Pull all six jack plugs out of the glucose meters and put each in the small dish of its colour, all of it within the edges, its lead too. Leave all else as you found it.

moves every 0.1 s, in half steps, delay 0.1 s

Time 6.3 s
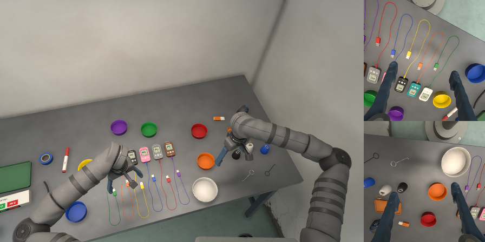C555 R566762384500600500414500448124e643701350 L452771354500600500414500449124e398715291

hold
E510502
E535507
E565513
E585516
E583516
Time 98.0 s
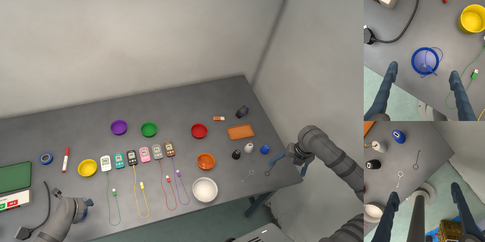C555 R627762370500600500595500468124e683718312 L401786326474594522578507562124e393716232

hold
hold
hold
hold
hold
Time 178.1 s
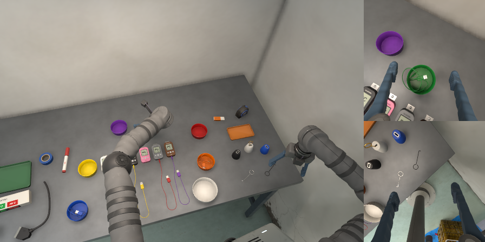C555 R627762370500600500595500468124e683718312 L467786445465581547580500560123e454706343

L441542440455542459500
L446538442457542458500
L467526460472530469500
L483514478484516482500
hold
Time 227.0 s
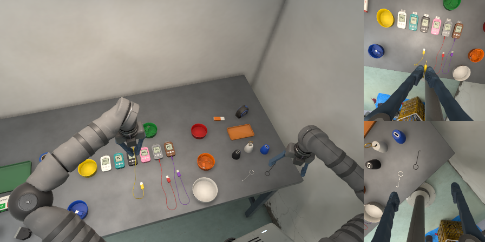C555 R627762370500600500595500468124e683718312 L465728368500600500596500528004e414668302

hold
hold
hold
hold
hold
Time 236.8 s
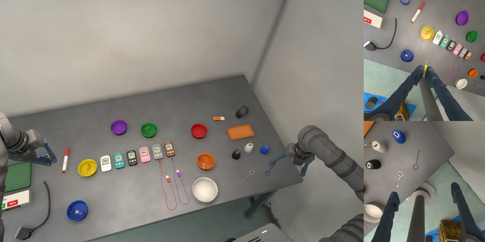C555 R627762370500600500595500468124e683718312 L390714353512598515583481553004e395683269

L392498595517496536500
L414498614519496532500
L438498630519498528500
L469500639518498525500
L494502645518498525500
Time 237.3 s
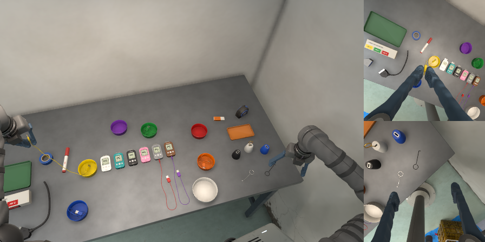C555 R627762370500600500595500468124e683718312 L371713372493597525584492554004e399679280

L517510644519498526500
L533518640518498523500
L554526632
L577528620509500508500
L603530601
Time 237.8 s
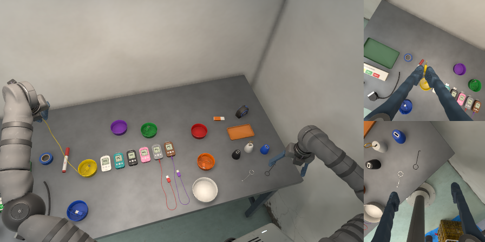C555 R627762370500600500595500468124e682718312 L374716401477591535584500555004e407678300

L619532577
L632534548
L637536520498502499500
L636542488491516501500
L630550460483530504500
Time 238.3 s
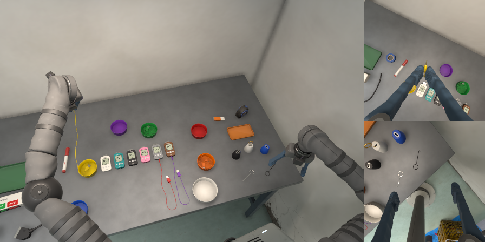C555 R627762370500600500595500468124e682718312 L401723416475590536584501554004e414679310

L618556433477542503500
L605558412474546504500
L585558393472546503500
L565558380473548502500
L539558369473548502500
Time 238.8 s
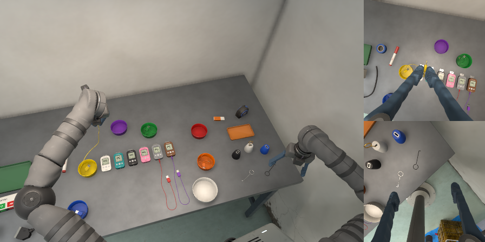C555 R627762370500600500595500468124e683718312 L424735400481594529596512526004e408681302

L518554371476546501500
L505540407481532498500
L502522451
L501508483494506499500
L500502496
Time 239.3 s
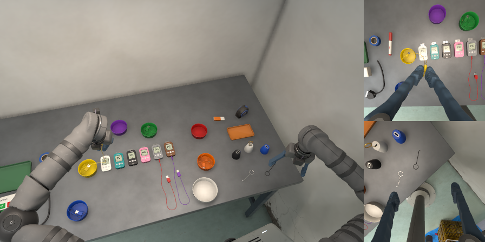C555 R627762370500600500595500468124e683718312 L428743381487597521599514501004e401684292

hold
hold
hold
hold
hold
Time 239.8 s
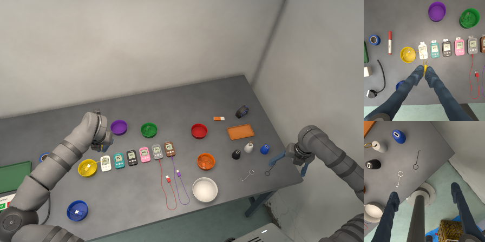C555 R627762370500600500595500468124e683718312 L428744380486597520599514500004e401684292

hold
L483520458490522498500
L466540418480544496500
L440556392475560493500
L420560396473564493500
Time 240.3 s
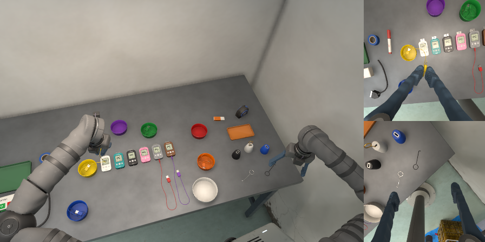C555 R627762370500600500595500468124e683718312 L425748372490598516598512484004e397688283

L404562415472566490500
L389562433473566491500
L380562460481566494500
L374562483490568498500
L373562511497568501500
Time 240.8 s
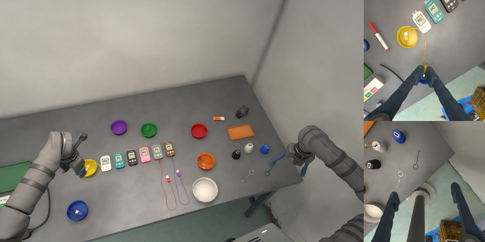C555 R627762370500600500595500468124e683718311 L403761357501600500580500439004e393695274

L377564532499568502500
L393564561501568503500
L412564580503568503500
L434566598506568511500
L454566607512568518500
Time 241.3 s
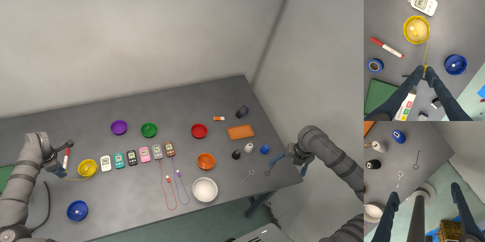C555 R627762370500600500595500468124e683718312 L380774367501600499541498409004e397697289

L479568611515568526500
L499568608514566528500
L527564599512566529500
L551556585510566528500
L568548555503568523500
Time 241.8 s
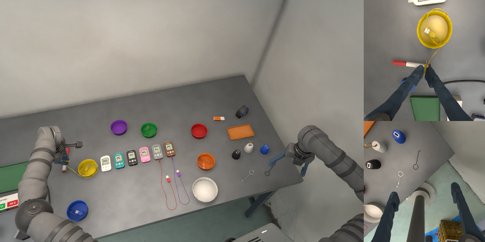C555 R627762370500600500595500468124e682718312 L377788388486599509493508401004e404703304

L575540523497568516500
L574536490491566511500
L570536469490566509500
L563540455488564508500
L554542449488560508500e479512467
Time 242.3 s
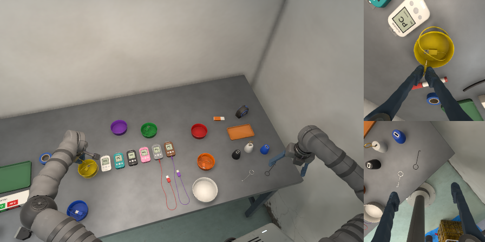C555 R627762370500600500595500468124e683718312 L391796391480597515450503413004e404703303

L536532461491542505500e486514477
L518516479495522502500
L507506494
L501502498498502499500
L500500500
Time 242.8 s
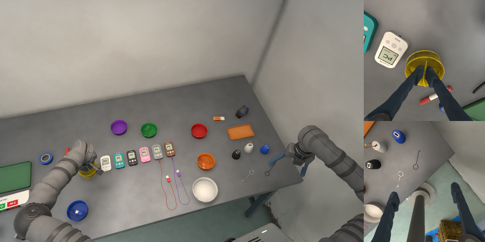C555 R627762370500600500595500468124e683718312 L398802384480597515428496431004e401705299

hold
hold
L500500500500500500510
hold
hold
hold
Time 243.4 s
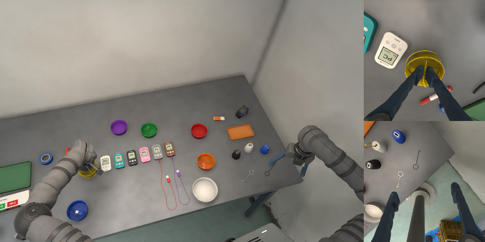C555 R627762370500600500595500468124e683718312 L398802384481597514427496431007e401705299

hold
hold
L500496500
L503488499
L503478499
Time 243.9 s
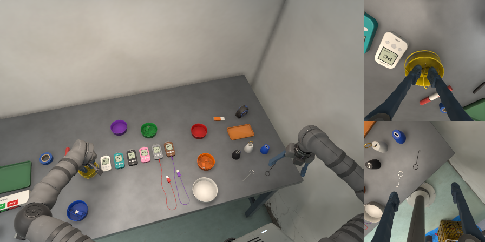C555 R627762370500600500595500468124e683718312 L398801384481597514427496431016e401704298

L503468497
L503460497
L506456496
L506460496498486488540
L505470498499464467540
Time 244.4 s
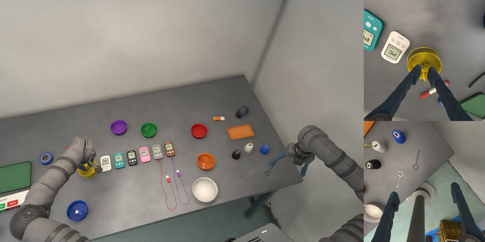C555 R627762370500600500595500468124e683718312 L399794383481597515427496431016e400702297

L504478500495442446540
L504480500490428433540
L504480500483422428540
L506478501476422429540
L506478502472428434540
